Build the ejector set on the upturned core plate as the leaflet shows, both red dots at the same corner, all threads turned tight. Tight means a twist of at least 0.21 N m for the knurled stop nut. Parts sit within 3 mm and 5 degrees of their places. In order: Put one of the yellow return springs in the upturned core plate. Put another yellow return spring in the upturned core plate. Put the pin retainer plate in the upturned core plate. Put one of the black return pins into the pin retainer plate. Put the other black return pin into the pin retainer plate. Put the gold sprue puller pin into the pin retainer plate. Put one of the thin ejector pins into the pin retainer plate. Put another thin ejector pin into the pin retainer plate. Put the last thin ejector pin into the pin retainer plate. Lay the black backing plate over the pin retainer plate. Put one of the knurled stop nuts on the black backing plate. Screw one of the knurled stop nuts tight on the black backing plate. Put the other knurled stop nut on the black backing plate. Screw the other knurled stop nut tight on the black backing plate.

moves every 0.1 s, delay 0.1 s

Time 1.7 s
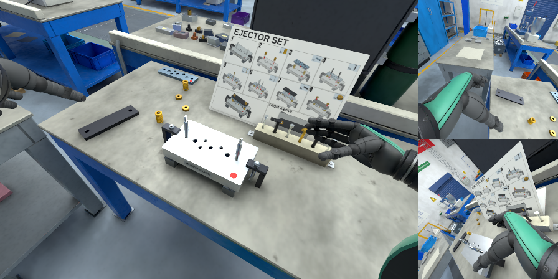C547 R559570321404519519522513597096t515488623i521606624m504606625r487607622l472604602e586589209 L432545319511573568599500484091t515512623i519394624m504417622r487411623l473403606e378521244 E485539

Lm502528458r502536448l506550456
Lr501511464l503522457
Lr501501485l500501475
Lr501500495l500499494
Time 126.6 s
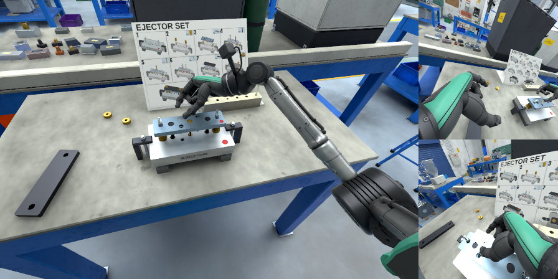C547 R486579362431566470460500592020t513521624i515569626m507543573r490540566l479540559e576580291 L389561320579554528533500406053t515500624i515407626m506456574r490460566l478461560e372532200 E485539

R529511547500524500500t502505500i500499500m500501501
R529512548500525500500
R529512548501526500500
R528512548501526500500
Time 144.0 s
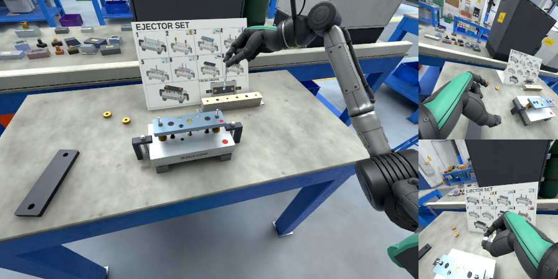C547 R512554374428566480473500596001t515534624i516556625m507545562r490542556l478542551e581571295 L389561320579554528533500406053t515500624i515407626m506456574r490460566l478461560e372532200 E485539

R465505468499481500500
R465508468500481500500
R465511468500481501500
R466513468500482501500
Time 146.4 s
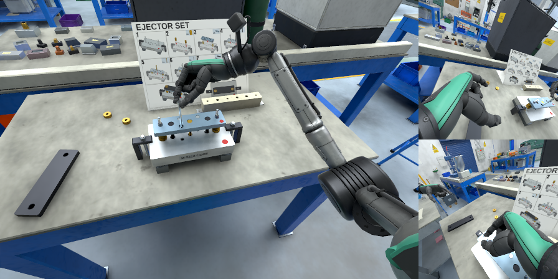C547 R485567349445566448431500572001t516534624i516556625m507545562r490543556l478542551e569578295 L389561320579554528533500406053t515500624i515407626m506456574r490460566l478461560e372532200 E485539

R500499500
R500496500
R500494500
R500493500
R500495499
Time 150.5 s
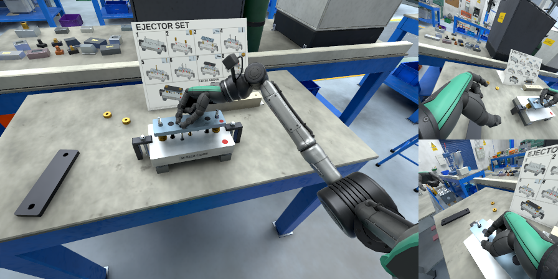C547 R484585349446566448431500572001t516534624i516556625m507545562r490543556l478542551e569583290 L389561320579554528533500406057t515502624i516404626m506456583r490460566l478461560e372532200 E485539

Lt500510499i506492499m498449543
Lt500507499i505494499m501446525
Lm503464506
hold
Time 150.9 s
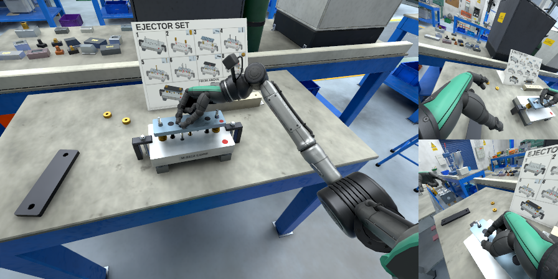C547 R484585349446566448431500572001t516534624i516556625m507545562r490543556l478542551e569583290 L389561320579554528533500406096t515512623i523394624m506399626r490460566l478461560e372532200 E485539

Rt499510497
hold
Rt499508497i501491497 L500501500499499500500t500493501i500502500m500503500
Rt500503499i501497499 L502510500493492504500t500490501i500508501m500506500
Rt500499500i500501500 L504520500487484509500
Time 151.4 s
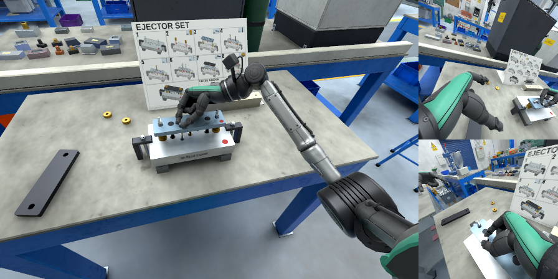C547 R484585349446566448431500572002t516534624i516556625m507545562r490543556l478542551e569583290 L389561320578555528535498406096t515508624i524397625m507396625r490460566l478461560e372532200 E485539

Rt500499500i500501500 L505523500485481512500i500506500m500506500
Rt500498500i500501500 L505522501484480512500t500498500i500501500m500502500
Rt500497500i500502500 L504523502484479512500t499500500i500502500m500504500
R500499500t500495500i499506499m500500501r500500501l500500501 L504524502484478512500
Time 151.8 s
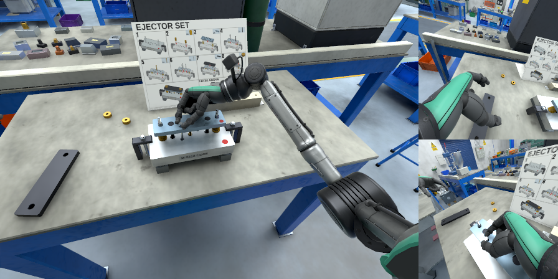C547 R484585349446566448431500572005t516532624i516558626m507545562r490543556l478542551e569583290 L390572321559574533560487421084t515501624i524403625m507402625r490460566l478461560e372532201 E485539

R502488500t500493500i499512499m500499505r500498503l500498504 L504524502484478513500
R507474502500501501500t500496500i499510500m500497506r500499503 L504524503484478513500e496506536
R526472505499506502500t499498500i499505500m499499504r500498506l501498505 L504524503483479513500t501500500
R547479508498512502500m499500506r500500504l500500503 L504523503483479513500
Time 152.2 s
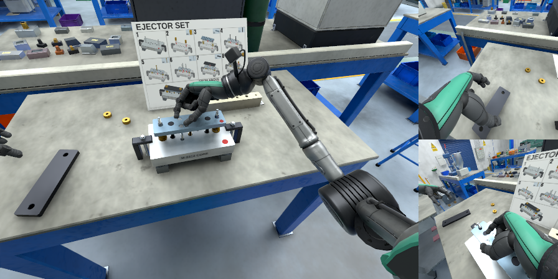C547 R487578350444565449432499574015t516526624i515569625m507543568r490542559l478540554e573581290 L392583321534589529584484448082t514502624i524405625m507404625r490460566l478461560e371534215 E485539

R559484510498515503500i500499500m500500503r500500503l500500503 L506525503483478512500
R561486510498516504500m500500502r500500502 L506525503483479512500
R560486510498515504500m500500502r500500502 L505527503482479512500
R559486510498515503500l501500501 L504526503483480512500
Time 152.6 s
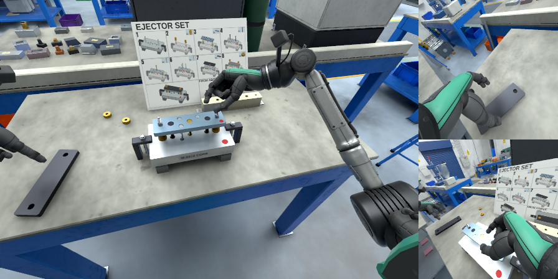C547 R511570354431561462451499587015t515525624i515569625m506543571r490541564l478540558e588581281 L392594322511598513598491480082t515502624i524405625m507405625r490460566l478461560e375539237 E485539

R560486510497515503500m500500502r500499501 L503518502488486509500
R560486510497515503500m500501502r500499501 L502507500494494504500
R560486509498516503500r500499501l500499501
R558486508498515503500
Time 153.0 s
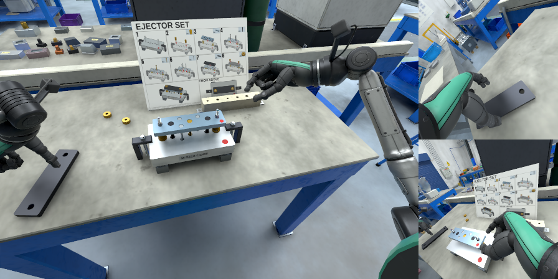C547 R537564358421557477472499596015t515525624i515568625m506543574r490540565l479540559e598579272 L393600322500600500600500498082t515502624i524405625m507405625r490460566l478461560e379541246 E485539

R540491506499510502500
R516497503
hold
R499500501
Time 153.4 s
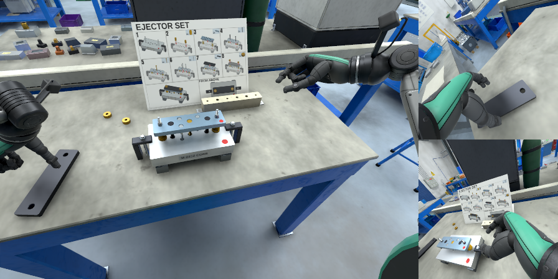C547 R550560360417555487484500599016t515525624i515568625m506544574r490540566l478539560e601578269 L393600322500600500600500498082t515502624i524405625m507405625r490460566l478461560e379541246 E485539

hold
hold
hold
L500500500
hold
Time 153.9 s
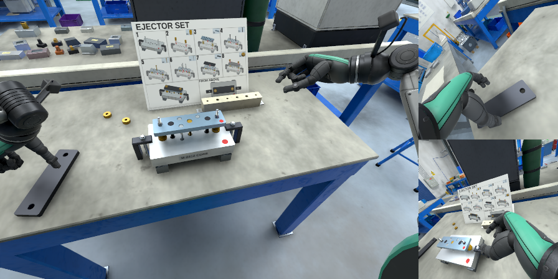C547 R550560361417555487484500599016t515525624i515568625m506544574r490540566l478539560e601578270 L393600322500600500600500498082t515502624i524405625m507405625r490460566l478461560e379541246 E485539

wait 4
L502510498
L504520497
L503527497
L501528499500499500500e503507503
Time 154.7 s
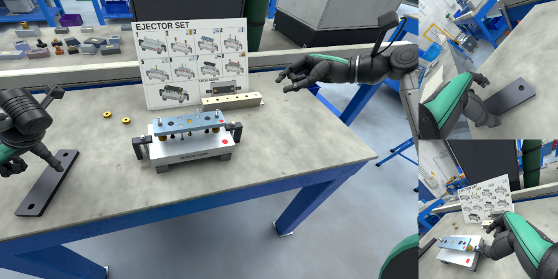C547 R550560361417555487484500599016t515525624i515568625m506544574r490540566l478539560e601578270 L394606322500600500600500498082t515502624i524405625m507405625r490460566l478461560e380544247 E485539

L500523500
L500514500
L500507499
hold
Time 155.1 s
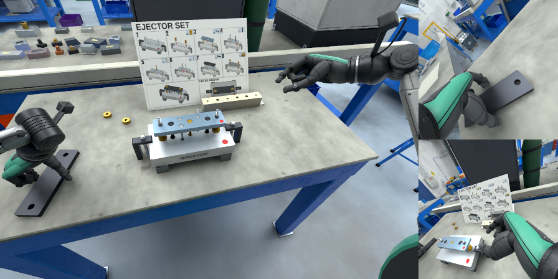C547 R550561361417555487484500599016t515525624i515568625m506544574r490540566l478539560e601578270 L394615321500600500600500499082t515502624i524405625m507405625r490460566l478461560e381546248 E485539

hold
Lt500496500i500503500m500503500
Lt500493500i500505500m500506500
Li500505500
Lt500494500i500505500m500505500
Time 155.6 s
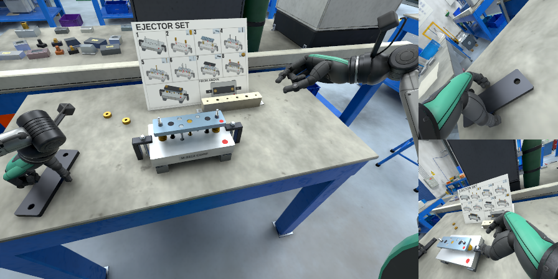C547 R550561361417555487484500599016t515525624i515568625m506544574r490540566l478539560e600578270 L394615321500600500600500498073t515497624i523409625m507409625r490460566l478461560e381546248 E485539

L500500500t500494500i500505500m500505500
Lt500494500i500505500m500505500
Lt500495500i500505500m500505500
Lt500495500i500505500m500505500
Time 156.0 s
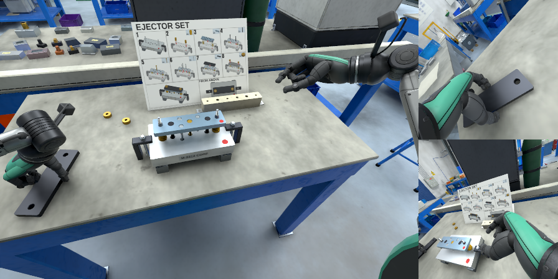C547 R550561361417555487484500599016t515525624i515568625m506544574r490540566l478539560e600578270 L394615321500600500600500498060t515490624i523415625m506415625r490460566l478461560e381546248 E485539

Lt500496500i500505500m500505500
Lt500501500i500505500m500505500
Lt500499500i500501500m500500501
Lt500484499i500506500m500506499r500500499l501499498
Lt502470494i499513498m499512497r500500497
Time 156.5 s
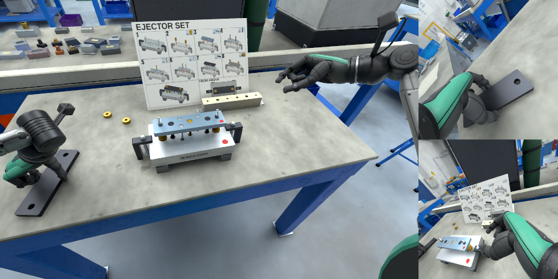C547 R550561361417555487484500599016t515525624i515568625m506544574r490540566l478539560e601578270 L394615321500600500600500498054t515488624i524419625m506419625r490460566l479461559e381546248 E485539

Lt503461490i499518497m499517495l501500497
Lt503463490m499518495r500500497l501500497
Lt503462490i498520497m500519495r500500497
Lr500500497l500500498
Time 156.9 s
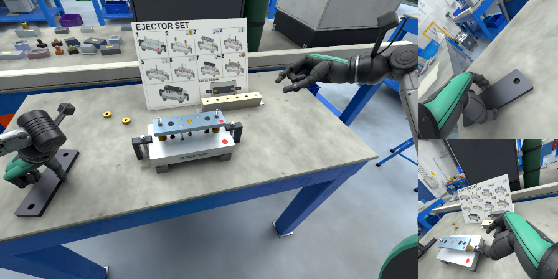C547 R550561361417555487484500599016t515525624i515568625m506544574r490540566l478539560e600578270 L394615321500600500600500498052t515486624i524419625m506419625r490460562l479461556e381546248 E485539

Lr500500497l500500498
hold
Lt503462489r500499497l500499498
L500499500
L500497500
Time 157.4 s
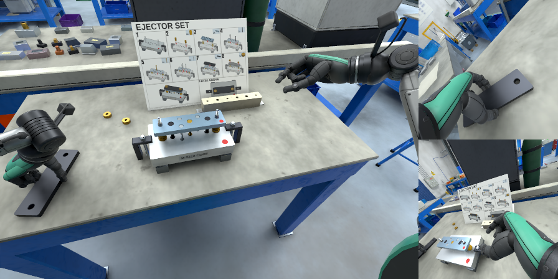C547 R550561361417555487484500599016t515525624i515568625m506544574r490540566l478539560e600578270 L394615321500600500600500498052t515486624i523420625m507419625r490459558l479460553e381546248 E485539

L500495500r500499499l500499498
L500491500
L500483500
L500476500r499499499l500499500
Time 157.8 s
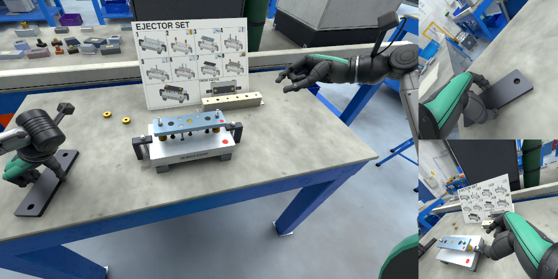C547 R550561361417555486484500599016t515525624i515568625m506544574r490540566l478539560e601578269 L395613321500600499600500498052t515486624i523419625m507419625r490458557l478459551e381545247 E485539

L500481500
L501488500
hold
hold
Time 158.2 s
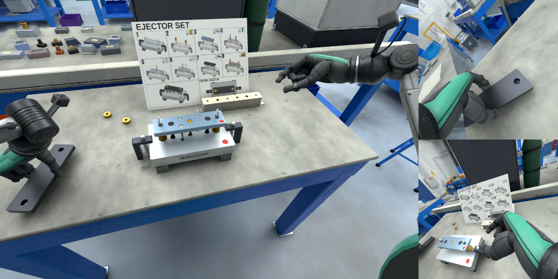C547 R550560361417555487484500599016t515525624i515568625m506544574r490540566l478539560e601578270 L394608321500600500600500498052t515486624i523419625m507419625r489458556l478458551e380544247 E485539

hold
hold
hold
hold
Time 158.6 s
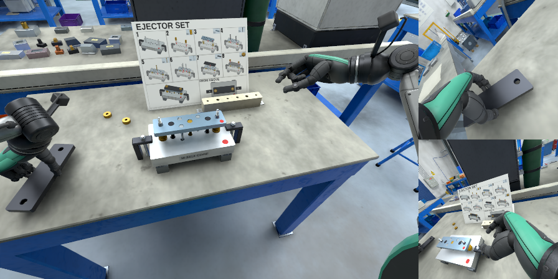C547 R550561361417555487484500599016t515525624i515568625m506544574r490540566l478539560e601578269 L394608321500600500600500498052t515486624i523419626m507419625r489458556l478458551e380544247 E485539

L501495499
hold
hold
hold
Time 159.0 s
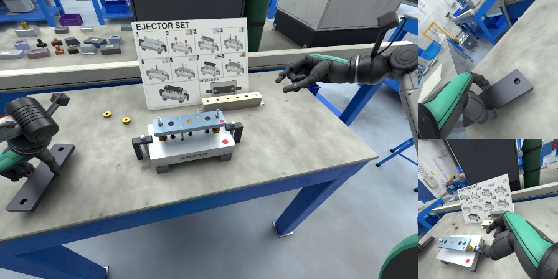C547 R550561361417555486484500599016t515525624i515568625m506544574r490540566l478539560e601578269 L395608321500600500600500498052t515486624i523419626m507419625r489458556l478458551e380544247 E485539

L501494500
L502493500
L504490500500501500500
L506488501500503500500
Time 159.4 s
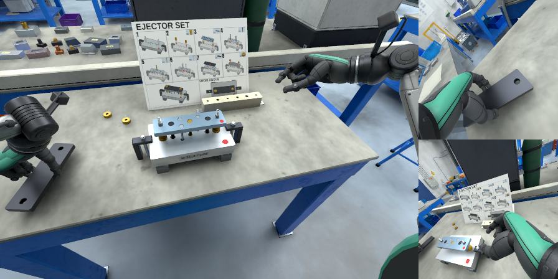C547 R550561361417555486484500599016t515525624i515568625m506544574r490540566l478539560e601578269 L395607321500600500600500498052t515486624i523419626m507419625r489458556l478458551e380544247 E485539

L508483502500504501500
L510478502500505501500
L513473504501506500500e500490503
L515469505501507500500e501487505
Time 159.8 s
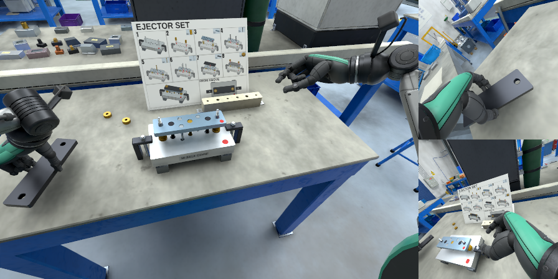C547 R550561361417555486484500599016t515525624i515568625m506544574r490540566l478539560e601578269 L398601322500600500600500492052t515486624i523419626m507419625r489458556l478458551e380541248 E485539

L520464506500509500500e502487506
L523459507500511500500e503487508
L527456508500513500500e504486509
L530456509500514500500e507485513
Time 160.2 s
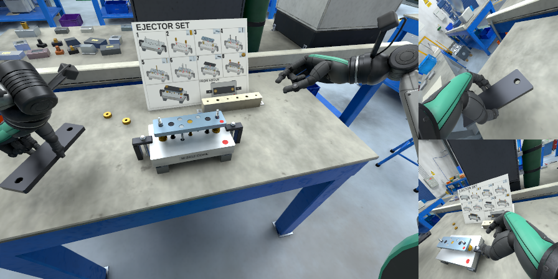C547 R550561361417555486484500599016t515525624i515568625m506544574r490540566l478539560e601578270 L407586326500600500597500477052t515486624i523419626m507419625r489458556l478458551e382536251 E485539

L535459512500516500500e510485516
L539466513499517500500e513482519
L543475514500517500500e515480520
L546484515500518500500e517484520
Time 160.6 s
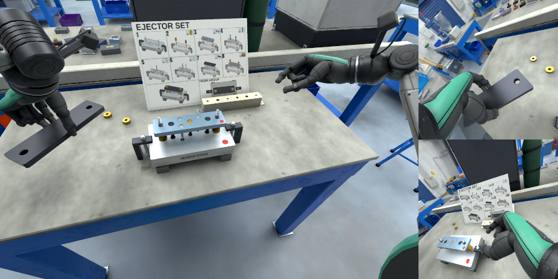C547 R550561361417555487484500599016t515525624i515568625m506544574r490540566l478539560e601578270 L423571331500600500589500455052t515486624i523419626m507419625r489458556l478458551e387528259 E485539

L548490516500519500500e519492521
L548493516501519499500e521495521
L548497516501518499500e521498520
L548496516501518500500e523498520
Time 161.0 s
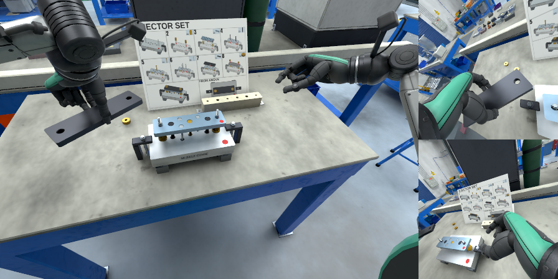C547 R550561361417555486484500599016t515525624i515568625m506544574r490540566l478539560e601578269 L444569338500600499573500432052t515486624i523419626m507419625r489458556l478458551e396526268 E485539

L548498516500518500500e524499519
L548500516500519499500e524499517
L548503516501519499500e525502516
L547506516501518499500e526509516
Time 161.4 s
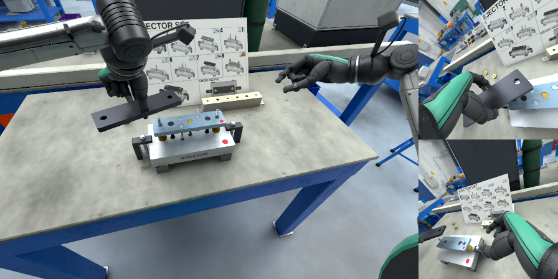C547 R550561361417555487484500599016t515525624i515568625m506544574r490540566l478539560e601578269 L464570345500600499551499414052t515486624i523419626m507419625r489458556l478458551e408526276 E485539

L545508515501518499500
L541508514501516499500
L530505510501512500500
L518502505501507500500
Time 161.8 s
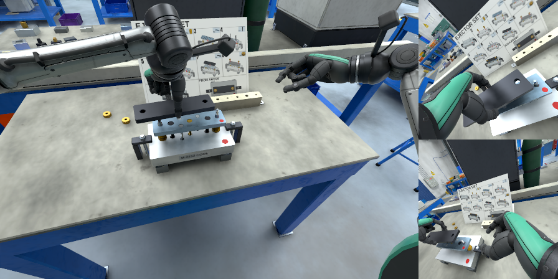C547 R550560360417555486484500599016t515525624i515568625m506544574r490540566l478539560e601578269 L483575351500600499528499404052t516486624i523419626m507419625r489458556l478458551e418530281 E485539

L508499502501503499500
hold
hold
hold
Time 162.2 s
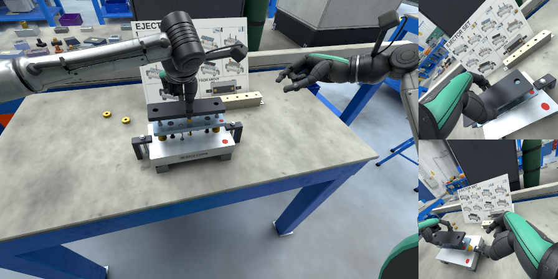C547 R550560361417555487484500599016t515525624i515568625m506544574r490540566l478539560e601578269 L486576353500600500524500403052t516486624i523419626m507419625r489458556l478458551e420531282 E485539

hold
hold
hold
hold
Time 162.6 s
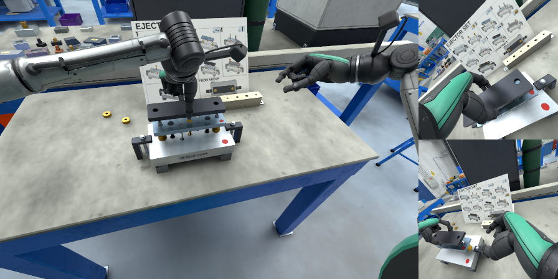C547 R550560361417555486484500599016t515525624i515568625m506544574r490540566l478539560e601578269 L486576353500600500524500403052t516486624i523419626m507419625r489458556l478458551e419531282 E485539

hold
hold
L500495498
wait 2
L500496499
hold
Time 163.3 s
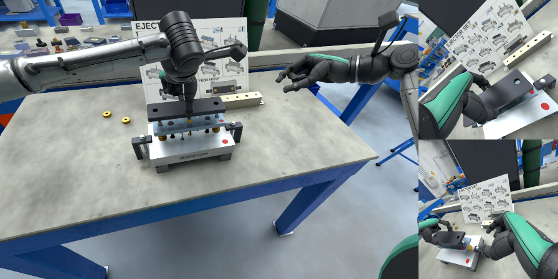C547 R550560361417555486484500599016t515525624i515568625m506544574r490540566l478539560e601578269 L486576353500600500524500403052t516486624i523419626m507419625r489458556l478458551e419531282 E485539

L501497499
L503498498499500499500
L503499497
L503500498
L502502498
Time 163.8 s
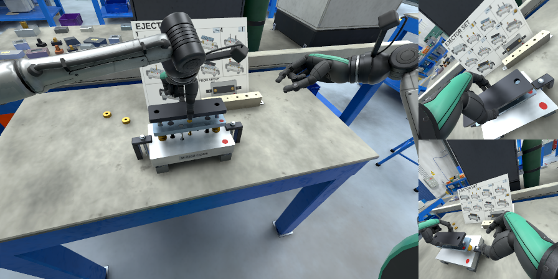C547 R550560361417555486484500599016t515525624i515568625m506544574r490540566l478539560e601578269 L487577352501600499524499403052t516486624i523419626m507419625r489458556l478458551e420532282 E485539

L501504499
L500506499
L500506499
L500505499
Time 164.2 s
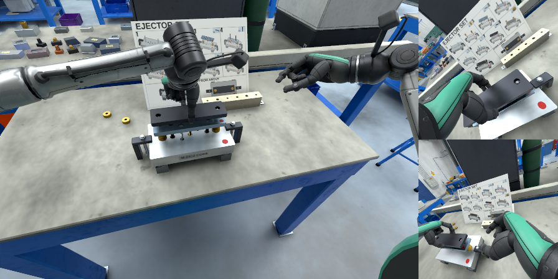C547 R550560361417555486484500599016t515525624i515568625m506544574r490540566l478539560e601578269 L488581352501600499524499403052t516486624i523419626m507419625r489458556l478458551e420534282 E485539

L500504499
L500502498e500499500
L500500498e500498500
L500497499e500499500
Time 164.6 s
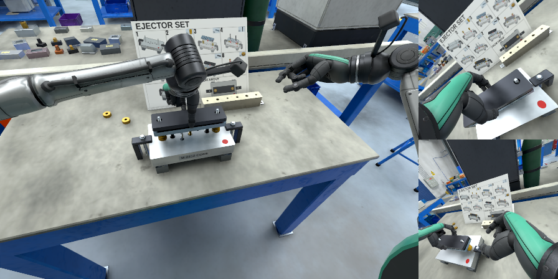C547 R550560361417555486484500599016t515525624i515568625m506544574r490540566l478539560e601578269 L488584352501600499524499403052t516486624i523419626m507419625r489458556l478458551e420534282 E485539

L500497499e500499500
Le500499500
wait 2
L500497499
L500498499
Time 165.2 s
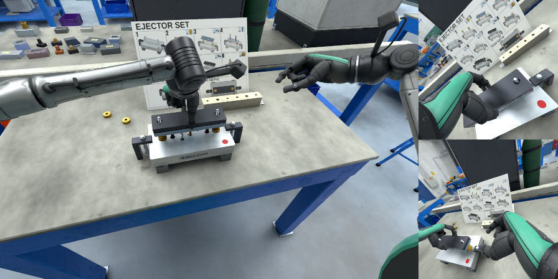C547 R550561361417555486484500599016t515525624i515568625m506544574r490540566l478539560e601578269 L488584352501600499524499403052t516486624i523419626m507419625r489458556l478458551e420535282 E485539

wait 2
L500499499t501471494i499515498m499515497
Lt500490499i500505500m500505499
Lt500501500i500499500m500499500
Lt500501500i500499500m500499500
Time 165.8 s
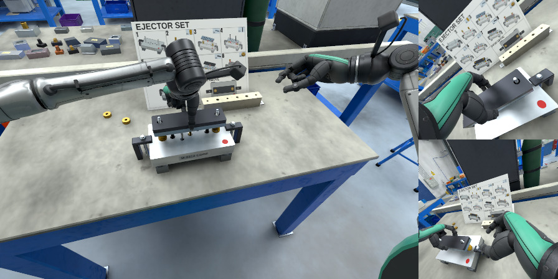C547 R550561361417555487484500599016t515525624i515568625m506544574r490540566l478539560e601578270 L488585352501600499524499403053t515487625i524419626m506418625r489458556l478458551e420535282 E485539

Lt500501500i500498500m500498500
R500499499 Lt500501500i500498500m500498500
Lt500506500i500495500m500495500r500501501l500501501
Lt500511500i500490500m500490500r500501504l500500503
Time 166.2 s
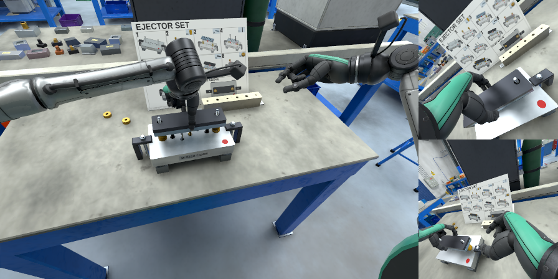C547 R550560361417555487484500599016t515525624i515568625m506544574r490540566l478539560e600578270 L488585352501600499524499403060t515490625i524415626m506415625r490458556l478458551e420535282 E485539

Lt500513500i500487500m500487500l500501504
Lt500508500i500492500m500492500r500501507l501502506
Li500498500m500498500l501502504
Li500502500r500501504l501500502
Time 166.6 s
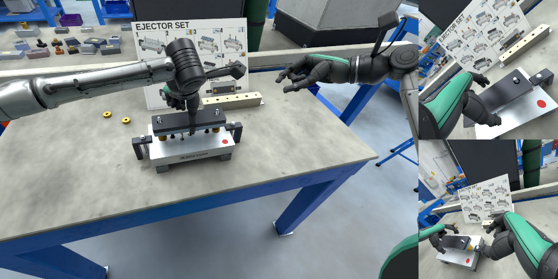C547 R550560361417555487484500599016t515525624i515568625m506544574r490540566l478539560e601578270 L488585352501600499524499403084t515502625i524403626m507404625r490460564l478460557e420535282 E485539

Ll501500502
Lt500499500r500500501
hold
Ll500501501
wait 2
L500497500
L500489500
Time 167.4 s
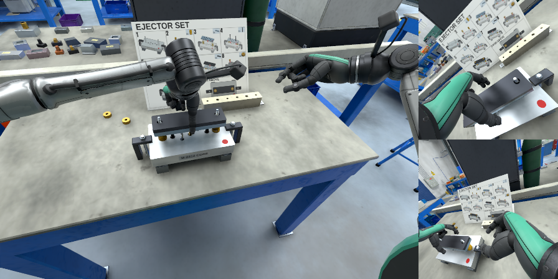C547 R550560361417555487484500599016t515525624i515568625m506544574r490540566l478539560e601578270 L488585352501600499524499403082t515501625i524405626m507404626r490460566l478461560e420535282 E485539

L500481499
L500474499
L500470500e501484500
L501466500e502481500
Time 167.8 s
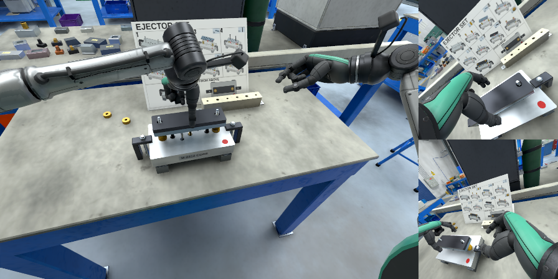C547 R550560361417555487484500599016t515525624i515568625m506544574r490540566l478539560e601578270 L487576352501600499524499403082t515501625i524405626m507404626r490460566l478461560e420530282 E485539

L500466499
L500478499
L500492500
hold
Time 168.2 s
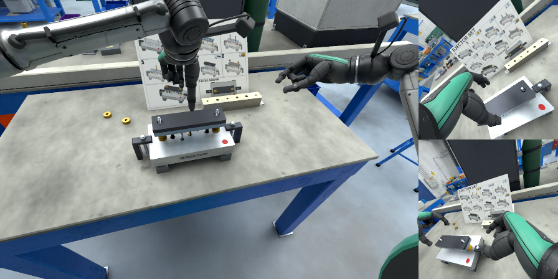C547 R550561361417555487484500599016t515525624i515568625m506544574r490540566l478539560e600578270 L488565352501600499524499403082t515501625i524405626m507404626r490460566l478461560e421526283 E485539

hold
hold
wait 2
L500500501
hold
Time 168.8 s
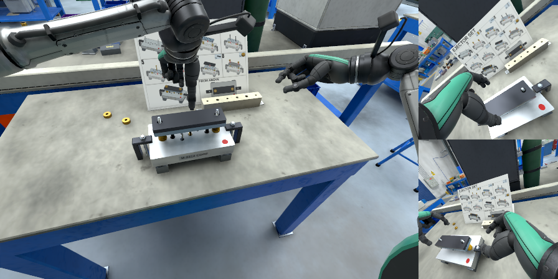C547 R550560361417555487484500599016t515525624i515568625m506544574r490540566l478539560e601578270 L488565352501600499524499403082t515501625i524405626m507404626r490460566l478461560e421526283 E485539

hold
hold
R500497500 L500497499
R500492499e500493499 L500491499e502504499
R500485499e499486498 L500484499e505505498
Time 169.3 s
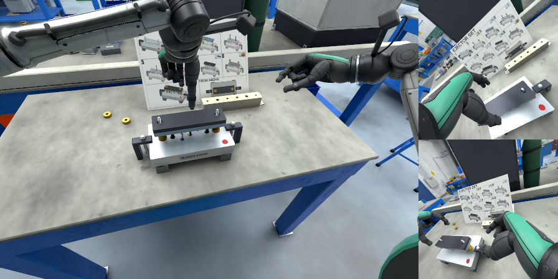C546 R550560361417555486484500599016t515525624i515568625m506544574r490540566l478539560e601578270 L488564353501600499524499403082t515501625i524405626m507404626r490460566l478461560e421528283 E485539

R500478499e498479499 L500478499e507499496
R500474498e498477500 L500475499e508495496
R500473499e499476500 L500474499501500500500e508492496
R500478500e499478499 L500478500e507490495
